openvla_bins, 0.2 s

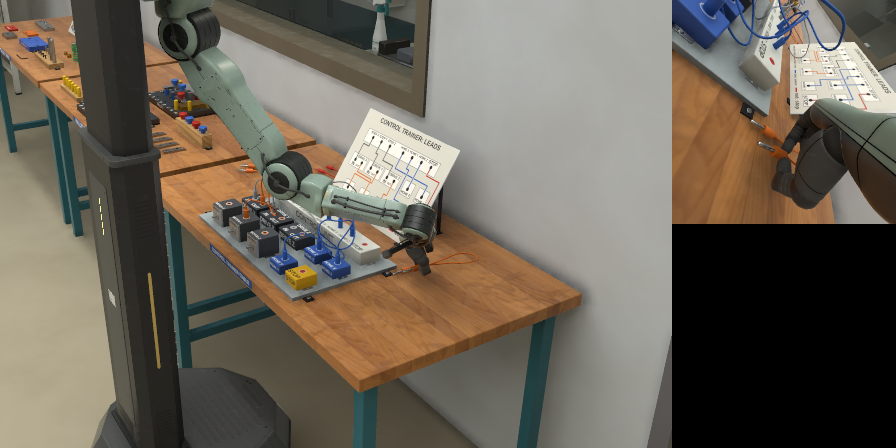R 224 114 2149, 34 76 56, -23 -51 83, 1, tips 21 41 128, 24 68 131, 8 54 76, -13 52 68. Base. Camera 1078, 1 -90 -44

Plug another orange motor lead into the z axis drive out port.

128 128 128 128 128 127 0 128 128 128 128 128 128 128 128 128 128 128 128 128 128 128
